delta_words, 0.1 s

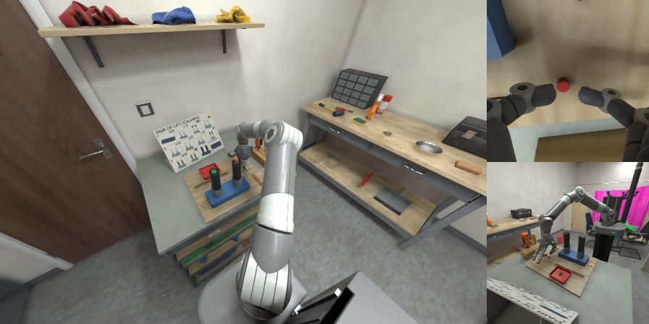R -5 757 783, -2 100 3, -41 -3 91, 26, tips 0 -26 158, 30 116 164, 0 23 160, -30 115 164. Camera 1657, 0 68 74, 100 0 0

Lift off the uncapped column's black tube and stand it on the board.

R left 34 up 21 away 1 tipaway 0 open 30t500486505i500508494m500516506r500508494
